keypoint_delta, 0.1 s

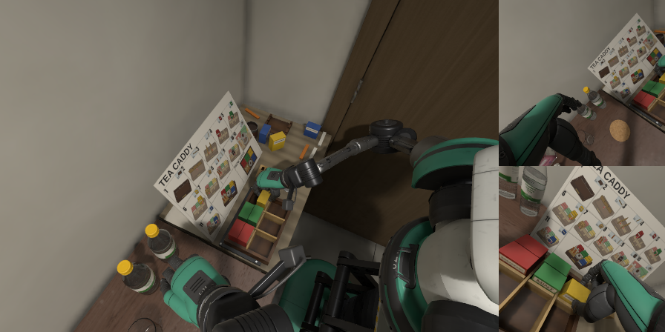R 82 759 404, 0 100 0, -90 0 43, 15, tips 15 27 124, 16 68 125, 6 45 63, -10 43 56, -22 42 51. L -54 492 80, 0 100 0, 76 0 -65, 96, tips 15 12 123, 21 -106 124, 4 -106 125, -13 -107 122, -28 -104 102. Base. Camera 848, 3 82 57, 100 -4 0

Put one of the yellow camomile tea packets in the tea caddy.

R501509500486500507514500494t501507498i501493499m500500500r500499500l501499500 L500500500 B500500500
